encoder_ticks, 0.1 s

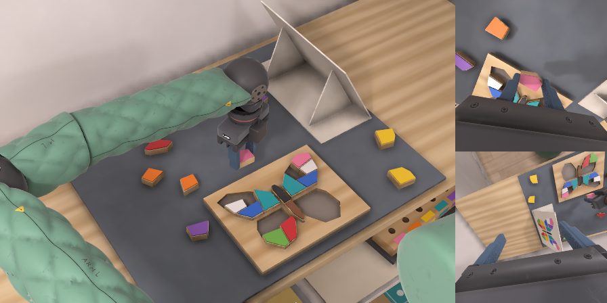R joints -19 131 33 106 129 -86 33, 666 -391 431, 0 0 -100, 0 100 0, 110. L joints 98 25 -101 107 -86 80 106, 699 -45 84, 1 0 -100, 43 -90 1, 46. Torso joints 560. Camera -71 392 1092, 59 -31 -75, -46 -89 0
1836,3541,2418,3250,3516,1066,2424,110,3168,2334,897,3265,1071,2959,3258,46,560

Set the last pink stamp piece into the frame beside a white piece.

1835,3541,2418,3250,3515,1066,2423,110,3170,2391,893,3342,1063,2962,3221,42,560
